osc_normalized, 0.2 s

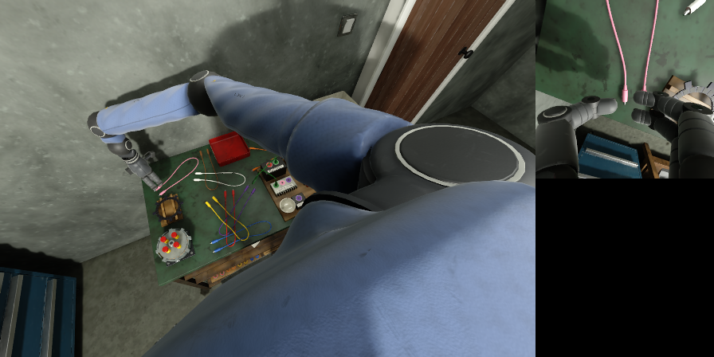R 862 57 877, -4 -1 -100, -99 -15 4, 22, tips 0 -23 159, 15 21 160, -15 22 160. Base. Head -39 58. Camera 112 -47 1742, 40 -33 -85, -63 -77 0

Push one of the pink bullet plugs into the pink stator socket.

[-0.005, -0.064, -0.172, -0.003, 0.069, 0.048, 0.72, 0.000, 0.000, 0.000, 0.000, 0.000, 0.000, 0.000, 0.000, 0.000, 0.000, 0.000, 0.000, 0.000, 0.000]
